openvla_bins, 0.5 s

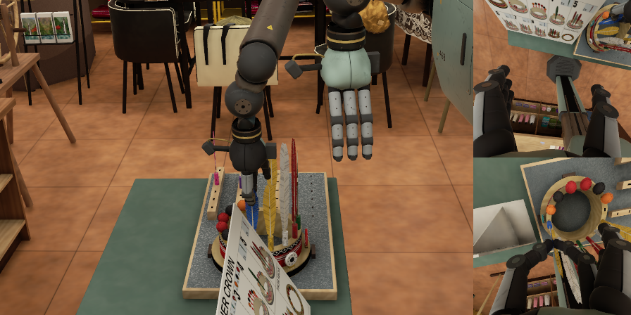R 31 84 1415, 7 85 52, 17 -52 84, 0, tips 0 -6 144, 23 78 145, 0 7 146, -23 87 141. L 177 -45 1110, 5 89 45, -5 -45 89, 126, tips 0 76 145, 23 -74 147, 0 -74 147, -23 -74 147. Base. Camera 1727, -5 -89 -45

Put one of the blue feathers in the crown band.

129 128 129 128 128 128 0 128 128 128 128 128 128 128 128 128 128 128 128 128 128 128 128 128 128 255 128 128 128 128 128 128 128 128 128 128 128 128 128 128 128
